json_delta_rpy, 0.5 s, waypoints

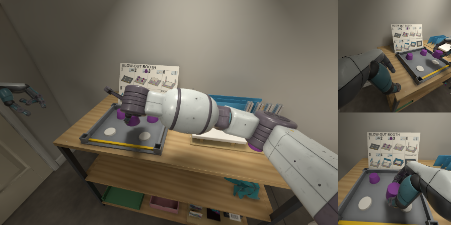R 764 87 141, 27 44 -86, 85 -52 0, 50, tips 22 21 153, 30 90 155, 6 93 154. L 825 523 190, -28 -50 -82, -88 48 1, 25, tips 21 -26 154, 22 -90 155, 9 -54 93. Base. Head -9 36. Camera 233 -13 533, 80 -12 -59, -15 -99 0

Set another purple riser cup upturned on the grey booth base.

{"right": {"position": {"x": 33.2, "y": 104.0, "z": -34.7}, "rotation": {"roll": 0.5, "pitch": -0.2, "yaw": 8.4}, "grip": 0.30, "thumb": {"thumb_x": -0.2, "thumb_y": 8.0, "thumb_z": -0.9}, "index": {"index_x": -0.1, "index_y": -4.5, "index_z": -0.6}, "middle": {"middle_x": 0.1, "middle_y": -3.6, "middle_z": -1.0}}, "left": {"position": {"x": -0.1, "y": 0.1, "z": -0.3}, "thumb": {"thumb_x": -0.2, "thumb_y": -0.2, "thumb_z": 0.1}, "index": {"index_x": -0.4, "index_y": 0.0, "index_z": 0.1}, "middle": {"middle_x": -0.5, "middle_y": 0.0, "middle_z": 0.0}}, "base": {"forward": 0.2, "left": 0.0, "turn_left": 0.0}, "head": {"pan": -0.1, "tilt": 0.0}}
